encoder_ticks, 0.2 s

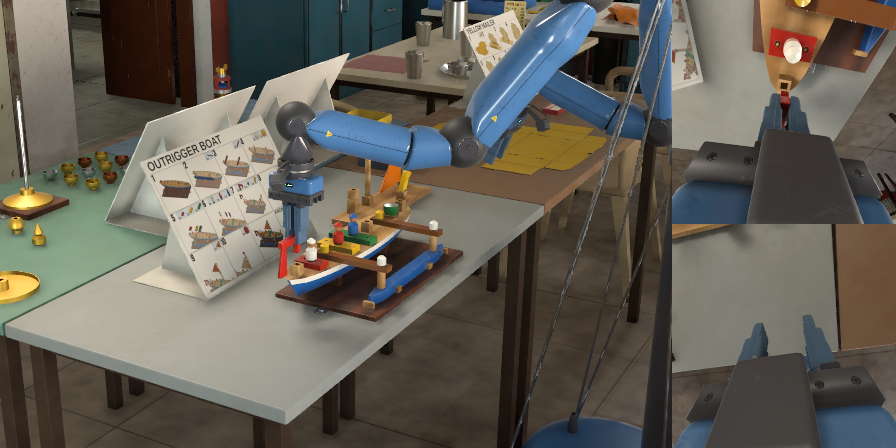R joints -8 -14 128 -2 -94 7, 406 -180 141, 34 1 -94, 1 -100 0, 45. L joints 37 31 75 -1 -105 -127, 507 539 151, 0 3 -100, -100 0 0, 11. Torso joints 754. Base. Camera -560 2189 901, 48 -81 -35, -86 -51 0
1958,1884,3505,2020,982,2127,45,2465,2398,2898,2032,857,602,11,754,0,0,2048

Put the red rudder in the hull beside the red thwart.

1958,1884,3505,2020,982,2127,45,2465,2394,2887,2032,873,602,0,754,0,0,2048
